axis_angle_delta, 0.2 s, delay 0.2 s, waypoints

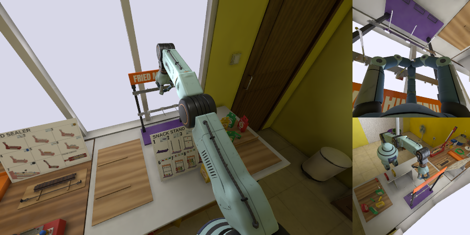R 736 10 1173, 26 4 -96, 1 100 5, 2, tips 0 -10 132, 8 5 131, -6 4 132. Base. Camera 47 180 1578, 71 -26 -66, -35 -94 0

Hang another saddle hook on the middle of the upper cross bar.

position: 0.0 0.0 -0.7; rotation: 0.98 0.10 -0.18 0.1; gripper: 0.0; thumb: 0.0 0.4 -0.3; index: 0.0 -0.3 -0.1; middle: 0.0 -0.3 -0.1
